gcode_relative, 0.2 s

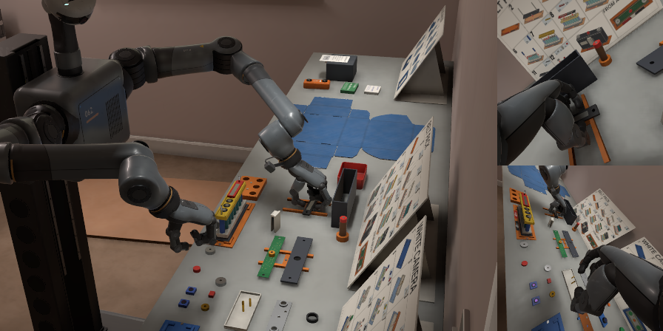R 516 -337 1012, 0 1 -100, 73 68 0, 14, tips 17 25 108, 26 68 109, 6 44 75, -13 40 67. L 651 134 849, -1 -1 -100, -99 -10 1, 14, tips 18 -25 108, 26 -68 109, 6 -44 75, -13 -40 66. Base. Camera 983 -1344 1789, -29 83 -47, 95 31 -3

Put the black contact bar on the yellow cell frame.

T1 G91 G1 X0.0 Y0.0 Z0.0 A0.0 B0.0 C0.0 S14.3
T2 G91 G1 X0.0 Y0.0 Z0.0 A0.0 B0.0 C0.0 S13.2
T2 M100 (thumb) 0.0 -1.5 0.5
T2 M100 (index) 0.0 1.5 -0.4
